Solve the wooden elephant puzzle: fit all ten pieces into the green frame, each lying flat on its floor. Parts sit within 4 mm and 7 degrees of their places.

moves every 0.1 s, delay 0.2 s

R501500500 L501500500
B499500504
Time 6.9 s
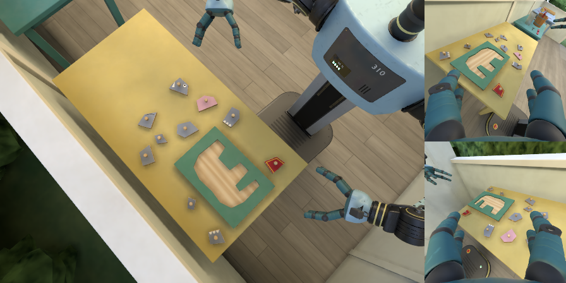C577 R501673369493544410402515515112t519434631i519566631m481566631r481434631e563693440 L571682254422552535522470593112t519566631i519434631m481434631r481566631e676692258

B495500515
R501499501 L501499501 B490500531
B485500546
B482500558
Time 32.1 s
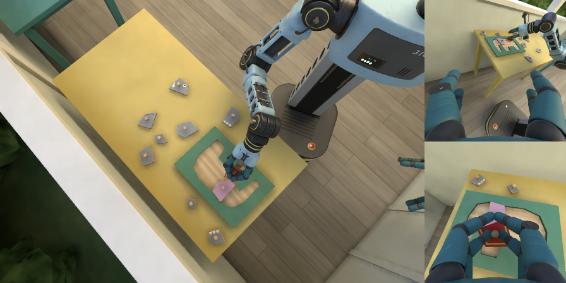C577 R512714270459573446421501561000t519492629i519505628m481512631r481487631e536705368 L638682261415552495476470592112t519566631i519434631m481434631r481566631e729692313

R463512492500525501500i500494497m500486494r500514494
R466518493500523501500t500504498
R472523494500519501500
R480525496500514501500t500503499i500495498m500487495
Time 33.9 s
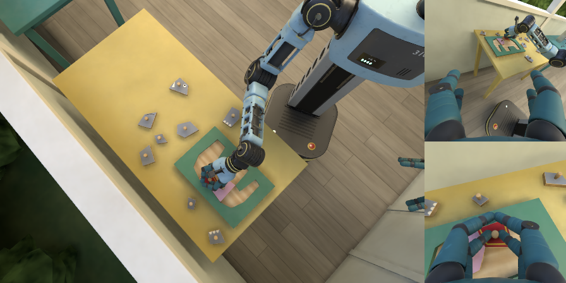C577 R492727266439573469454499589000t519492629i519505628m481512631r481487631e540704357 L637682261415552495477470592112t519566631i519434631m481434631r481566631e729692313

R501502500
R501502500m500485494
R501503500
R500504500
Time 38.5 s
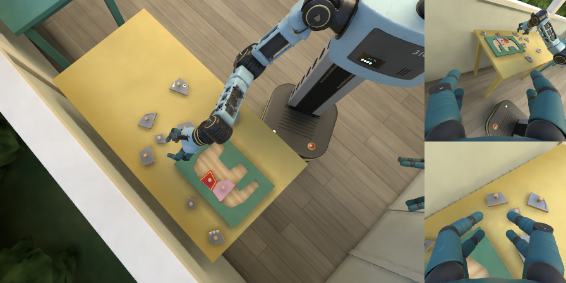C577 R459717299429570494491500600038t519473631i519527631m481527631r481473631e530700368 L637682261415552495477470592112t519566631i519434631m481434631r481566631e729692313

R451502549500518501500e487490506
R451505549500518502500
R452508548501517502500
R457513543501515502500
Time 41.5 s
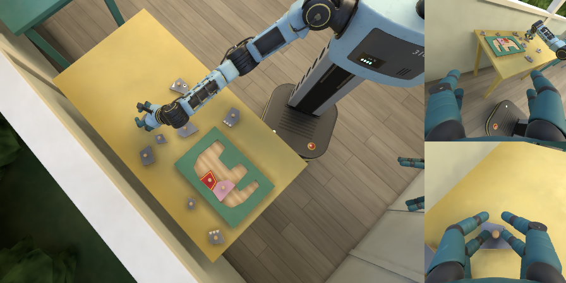C577 R429734329430568521528500596014t519484631i519515630m481515630r481485630e524696369 L637682261415552495477470592112t519566631i519434631m481434631r481566631e729692313

Rt500502501m500504502r500497501
Rt500503500i500497501m500503501
Rt500506497i500492496m500490496r500510496
R501498500t500513494i500481491m500478491r500522491
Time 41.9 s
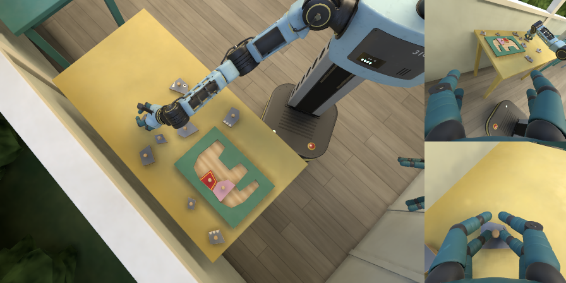C577 R429734329430568521528500596008t519488631i519512631m481515631r481486631e524696369 L637682261415552495477470592112t519566631i519434631m481434631r481566631e729692313

R501490500t500514493i500479488m500475488r500526488e497498504
R503481499500499500500t500510495i500485491m500478489r500522489e496498505
R508469495500496500500t500508496i500487493m500479490r500521490e497499508
R515461488500493500500i500489494m500481491r500519491e499500509
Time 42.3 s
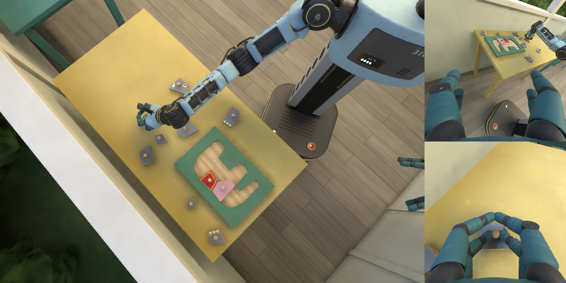C577 R429732329430568521528500596000t519494628i519505628m481513630r481489630e524696370 L637682261415552495477470592112t519566631i519434631m481434631r481566631e729692313

R525458479500487500500t500507497m500482492
R532461473500484500500i500490495r500518492
R527473477500486500500t500506497m500483492r500517492
R517485486i500491495
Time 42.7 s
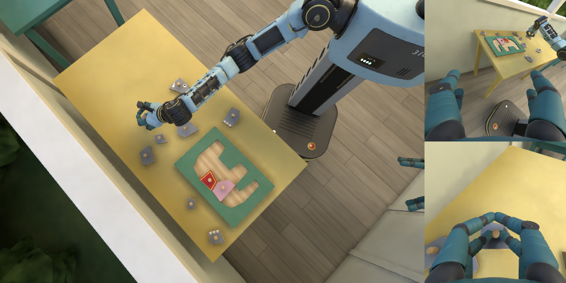C577 R435720323428568513517500598000t519494629i519505628m481513630r481489630e524696373 L637682261415552495477470592112t519566631i519434631m481434631r481566631e729692313

Rm500483493
Rt500506498i500491496m500484493r500516493
hold
hold
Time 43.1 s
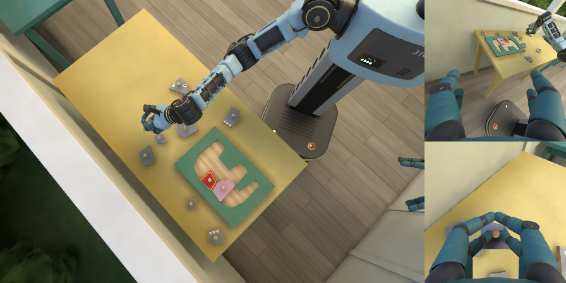C577 R439716319427568508510500599000t519494628i519505628m481513630r481489630e525697374 L637682261415552495477470592112t519566631i519434631m481434631r481566631e729692313

R511496492500495500500t500505498i500491496
R522493482500489500500t500504498i500492496m500485494r500514494
R535491470500482500500i500493496m500487494r500513494
R544492463499478500500t500503498i500494497m500487495r500513495e508507507
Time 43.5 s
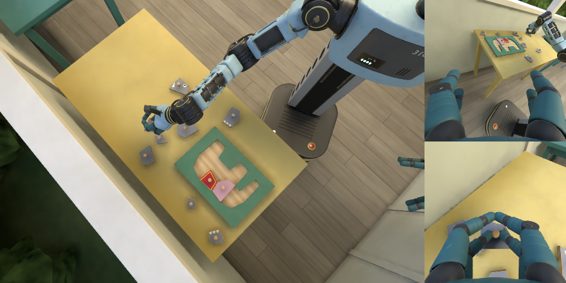C577 R441716317427568504506500600000t519494629i519505628m481513630r481489630e525698374 L637682261415552495477470592112t519566631i519434631m481434631r481566631e729692313

R550494458499475500500i500495497m500488495r500512495e508507507
R552496456500474500500m500487495e507506505
R553498455500473499500t500504498i500493497m500486494r500514494e507506502
R552500455500473499500t500505498i500491496m500484493r500516493e507506499
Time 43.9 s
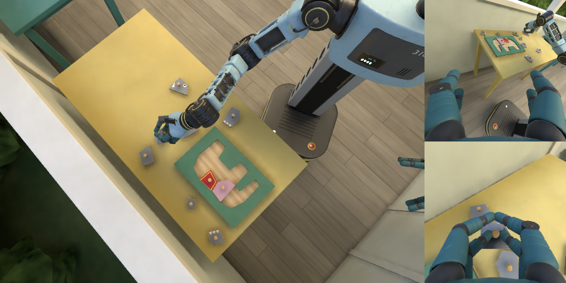C577 R458714302428568484477500597000t519493629i519506628m481513631r481488631e528700376 L637682261415552495477470592112t519566631i519434631m481434631r481566631e729692313

R552503455499473499500t500506497i500490495m500483492r500517492e507505498
R552507456499474500500e507505497
R548515459499476500500
R542523465500478500500t500506498m500483493
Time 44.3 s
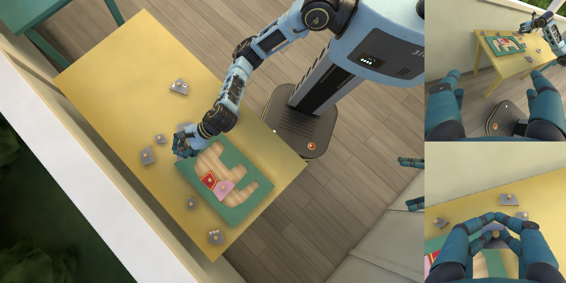C577 R472714289435568466454500589000t519494628i519505628m481513630r481489631e530702376 L637682261415552495477470592112t519566631i519434631m481434631r481566631e729692313

R531527475500484499500
R520527485500490499500
R510522493i500491496m500484493r500516493
R504515497t500505497i500492496m500485493r500515493
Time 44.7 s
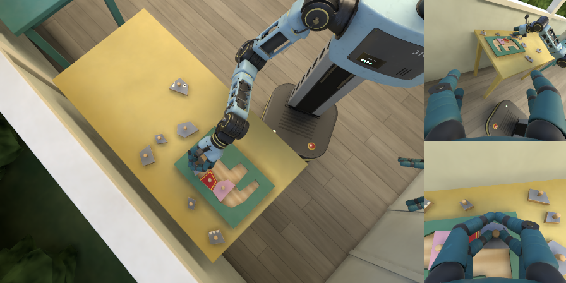C577 R484723279443569455437500578000t519494629i519505628m481513631r481489631e533704375 L637682261415552495477470592112t519566631i519434631m481434631r481566631e729692313

R501507499499499500500t500504498i500493497m500486494r500514494
Ri500494497
Ri500493497
hold
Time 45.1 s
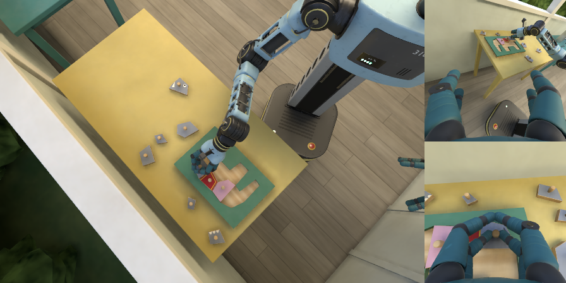C577 R484726278444568453436500577000t519494629i519505628m481513631r481489631e534705376 L637682261415552495477470592112t519566631i519434631m481434631r481566631e729692313

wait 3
R500500502
hold
R500500502
hold
hold
R500501503
R500503504500499500500
R500505504
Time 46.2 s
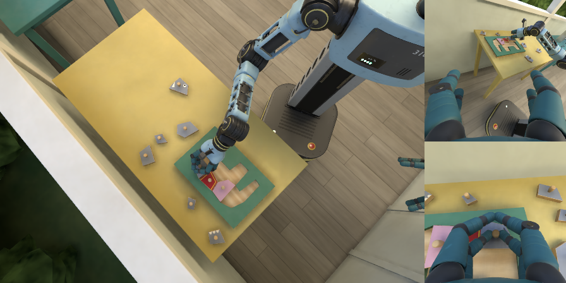C577 R484726278444568453436500577000t519494629i519506628m481513631r481489631e534705376 L637682261415552495477470592112t519566631i519434631m481434631r481566631e729692313

R500505502
R501503500
R502502499
R501502499
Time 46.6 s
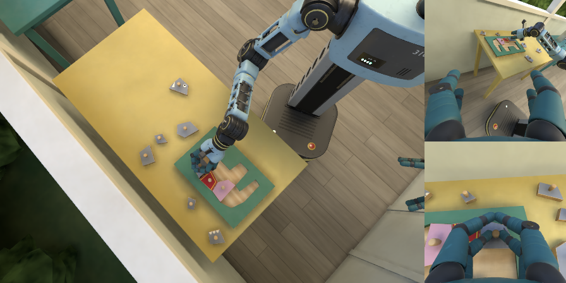C577 R484728279444568453436500577000t519494629i519506628m481513631r481489631e535705377 L637682261415552495477470592112t519566631i519434631m481434631r481566631e729692313

R501503500
R500504500
R499505501
R499505501
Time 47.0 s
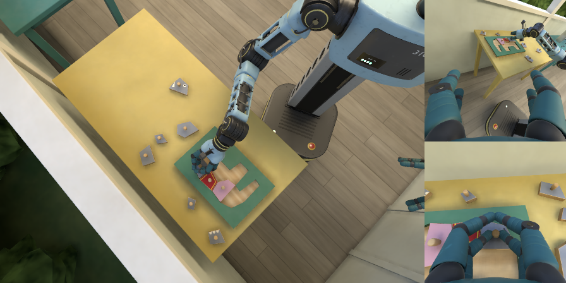C577 R484729278444568453436500576000t519494629i519506628m481513631r481489631e535705377 L637682261415552495477470592112t519566631i519434631m481434631r481566631e729692313

R499504501
hold
R499504501
hold
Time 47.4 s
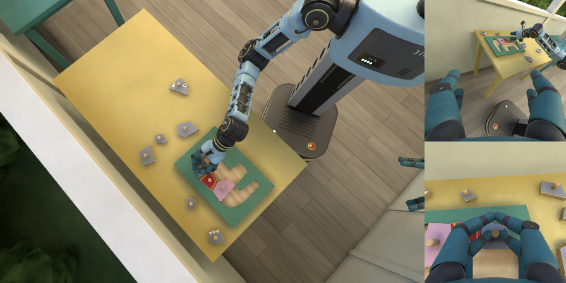C577 R484730278444568453436500576000t519494629i519506628m481513630r481488631e535705377 L638682261415552495477470592112t519566631i519434631m481434631r481566631e729692313

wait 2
Rt500500499i500498499m500491497r500509496
Rt500493501i500506501m500499499r500500499
Rt500489502i500512502m500505500r500494500
Rt500490502i500512502m500506500r500493500
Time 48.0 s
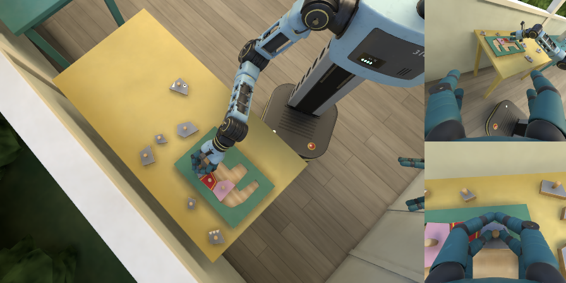C577 R484730278444568453436500576000t519492629i519506628m481513631r481488631e535705377 L638682261415552495477470592112t519566631i519434631m481434631r481566631e729692313

Rm500506501
R500498501i500504501r500496501
R500494501e496497500
R500488501t500493500i500507500m500509500r500493500
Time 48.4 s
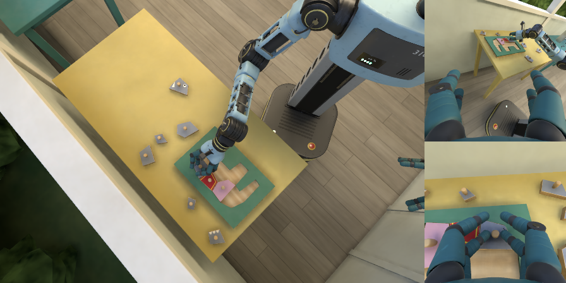C577 R484730278444568453436500576020t519482631i519518631m481518631r481481631e535706377 L637682261415552495477470592112t519566631i519434631m481434631r481566631e729692313

R500481501t500491500i500509500r500492500
R500475502
R498473507500502500500
R494474515501505499500
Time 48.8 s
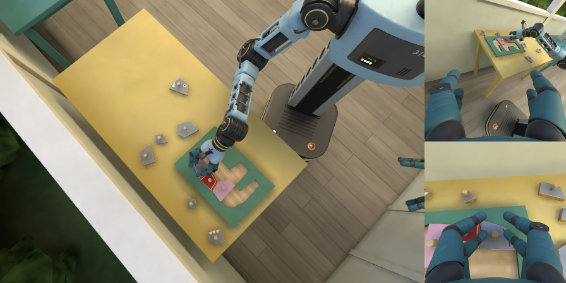C577 R484726278444568453436500576035t519474631i519525631m481526631r481474631e534704377 L637682261415552495477470592112t519566631i519434631m481434631r481566631e729692313

R488478529501510499500
R482482543501515499500e496498517
R478488554501519499500e498498524
R475492560501521499500
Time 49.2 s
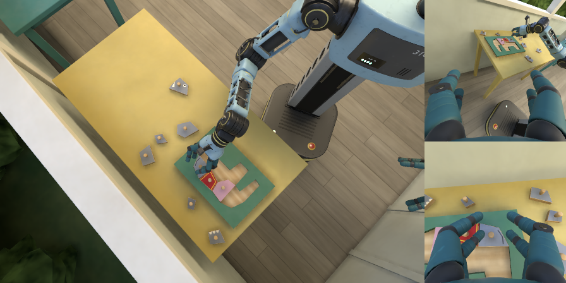C577 R482719284442569457440500580038t519473631i519527631m481527631r481473631e533704379 L637682261415552495477470592112t519566631i519434631m481434631r481566631e729692313

R474498563501522499500
R473504563501522499500
R477513556501520499500
R481519546501516499500e509502519
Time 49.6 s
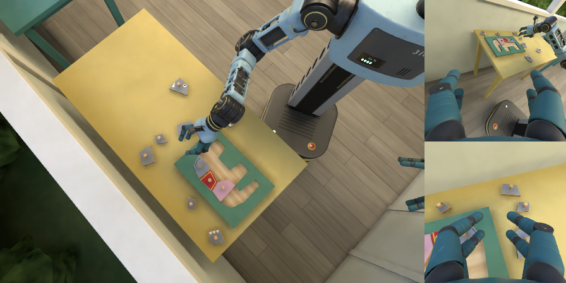C577 R473717305434570472462501592038t519473631i519527631m481527631r481473631e534704388 L637682261415552495477470592112t519566631i519434631m481434631r481566631e729692313

R487523531501511499500e507502514
R493522519
R497515509501504500500
hold
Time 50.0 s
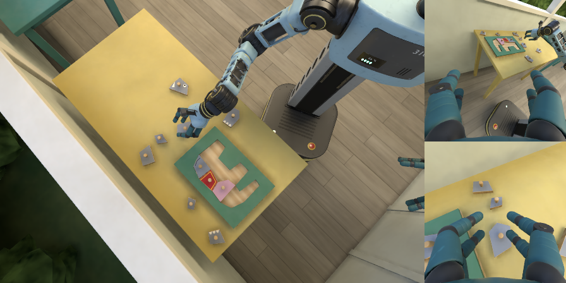C577 R468722316432571481474501597038t519473631i519527631m481527631r481473631e536704393 L637682261415552495477470592112t519566631i519434631m481434631r481566631e729692313

hold
R500500501500500500500
R500500501
hold
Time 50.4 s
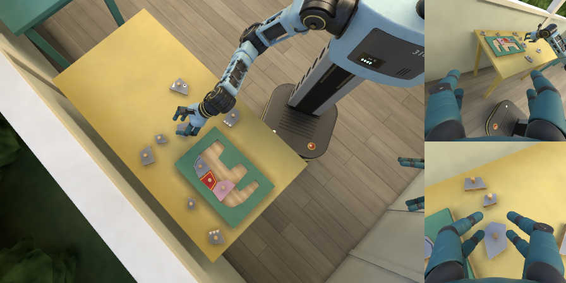C577 R467725318432571484477500597038t519473631i519527631m481527631r481473631e537705394 L637682261415552495477470592112t519566631i519434631m481434631r481566631e729692312

hold
R501507501t500504500i500495500m500495500r500505500
R501514500
R501520500t500504500r500505500
R501520500t500504500i500496500m500495500r500504500
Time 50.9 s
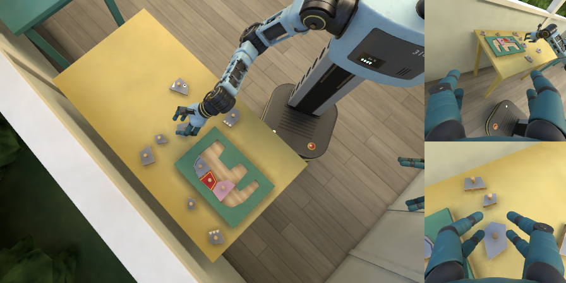C577 R467726318432571483477500597034t519475631i519525631m481525631r481475631e538705394 L637682261415552495477470592112t519566631i519434631m481434631r481566631e729692312

R501517501t500501500m500497500r500503499
R501512501t500506498i500489497m500489497r500511496
R501508501t500509500i500491500m500491500r500510500
Rt500510501i500491501m500491501r500509501
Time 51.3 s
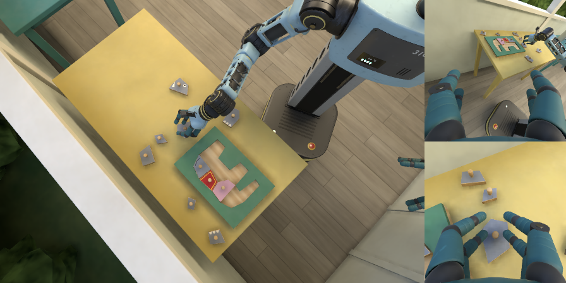C577 R468733317432571484477500597024t519479630i519519630m481519630r481481630e540706394 L637682261415552495477470592112t519566631i519434631m481434631r481566631e729692312

R500502501i500498502m500498502r500501502
R500501501i500497501m500503501r500496501
Rt500503498i500493497m500491496r500509496
Rt500508495i500485492m500482492r500518492
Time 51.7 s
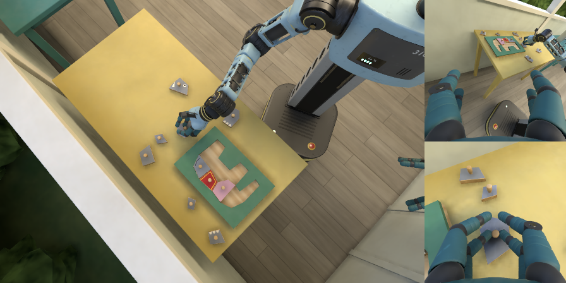C577 R468734318432571483477500597007t519489631i519512631m481514632r481486632e540706394 L638682261415552495477470592112t519566631i519434631m481434631r481566631e729692312

Rt500511495i500482491m500479491r500522491
R501498501t500508497i500488494m500481492r500519492
R501490500500499500500t500508497i500488495m500479491r500521491
R502481499500498500500i500489495m500480491r500520491e493495502
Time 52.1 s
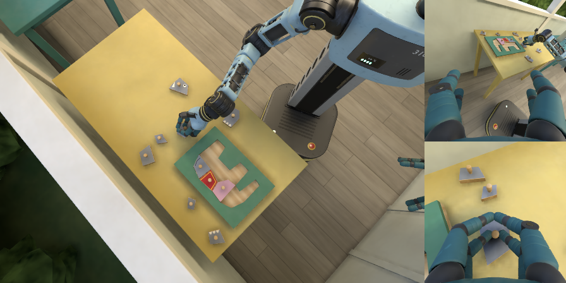C577 R468734317432571483477500597000t519493629i519504628m481512631r481488631e540706394 L637682261415552495477470592112t519566631i519434631m481434631r481566631e729692312

R505469495500493500500t500506497i500490495m500482492r500518492e489493503
R508462491500488500500t500505498i500492496m500483493r500516493e487491505
R513462486500482500500t500504499i500493497m500485494r500515494e487490507
R515467484500480500500i500494497m500486494r500514494e488490507
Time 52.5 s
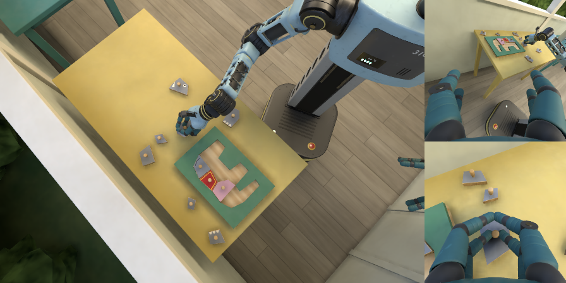C577 R468728317433571481473500596000t519493629i519504628m481512631r481488631e537705395 L637682261415552495477470592112t519566631i519434631m481434631r481566631e729692313

R512478487500484500500t500503499i500495498r500513495e491492506
Rt500497502i500506503m500497500r500502500
hold
Rt500498501i500505502m500496499r500503499
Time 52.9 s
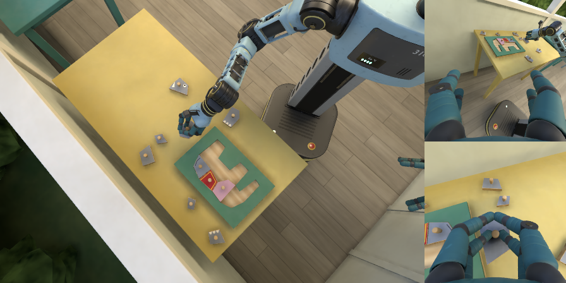C577 R472719312437571469455500589000t519492630i519505629m481513631r481488631e534702397 L637682261415552495477470592112t519566631i519434631m481434631r481566631e729692313

Rr500505498
Rm500495498
R502498498500497500500m500494498r500506498
R505495495500492500500r500506498
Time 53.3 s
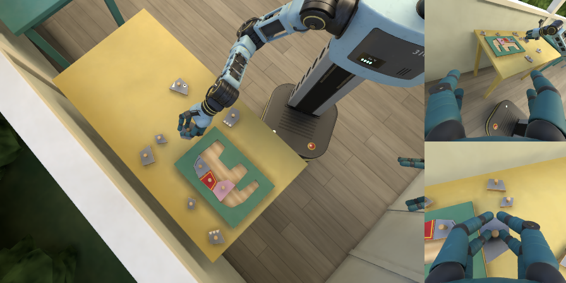C577 R473718311438571468453500588004t519490631i519510631m481513632r481487632e534702397 L637682261415552495477470592112t519566631i519434631m481434631r481566631e729692313

R509492490500487500500m500493498r500507498
R513491486500481500500m500493497
R515491483500478500500m500492497r500508498
R516492481500476500500
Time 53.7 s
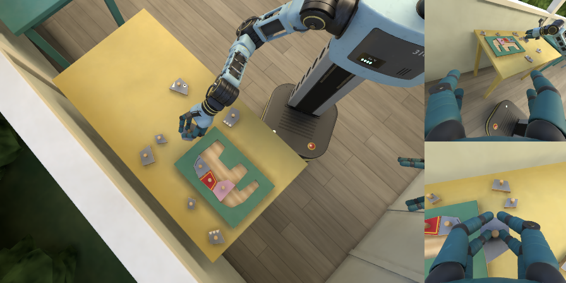C577 R475717308442572461444500583004t519490631i519510631m481513632r481487632e533701398 L637682261415552495477470592112t519566631i519434631m481434631r481566631e729692313

R517493481500476500500m500492497r500509497e488489506
R517495481500475500500r500510496
R518496481500475499500m500491496
R518497481500475499500r500510496
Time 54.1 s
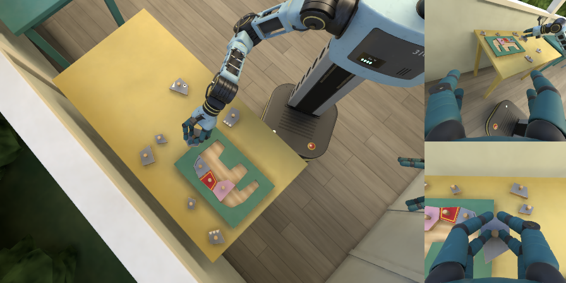C577 R480714302454572448424499565004t519490631i519510631m481513632r481487632e530698399 L637682261415552495477470592112t519566631i519434631m481434631r481566631e729692313

R517497481500475499500m500490496r500511496
R517497481500475500500r500511495
R517498481500475500500m500489496
R517498481500475500500r500512495
